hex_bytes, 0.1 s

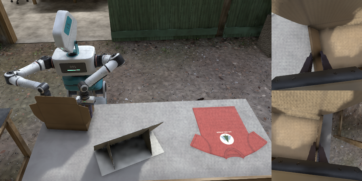R -655 1214 1105, -1 100 -5, -100 -1 8, 9. L -376 1206 1082, 1 99 -13, -100 2 8, 31. Base. Camera 2045, -1 66 75, 100 2 0

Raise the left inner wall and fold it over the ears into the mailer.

800800800800800800F4D7FD7F880E800800800C4A800800800
